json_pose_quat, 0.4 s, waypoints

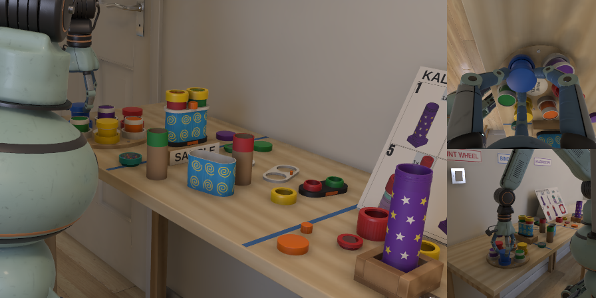R 259 341 69, 1 1 -100, 83 -56 0, 44, tips 0 -30 145, 26 16 145, -25 15 145. Base. Camera -523 -990 451, 66 68 -30, 73 -68 6
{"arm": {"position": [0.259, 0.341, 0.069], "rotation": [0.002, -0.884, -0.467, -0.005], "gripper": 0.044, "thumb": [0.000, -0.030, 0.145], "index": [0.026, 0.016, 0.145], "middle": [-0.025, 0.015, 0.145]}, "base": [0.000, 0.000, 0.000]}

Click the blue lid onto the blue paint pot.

{"arm": {"position": [0.259, 0.341, 0.055], "gripper": 0.029, "thumb": [0.000, 0.002, 0.129], "index": [-0.012, -0.007, 0.119], "middle": [0.013, -0.007, 0.119]}}
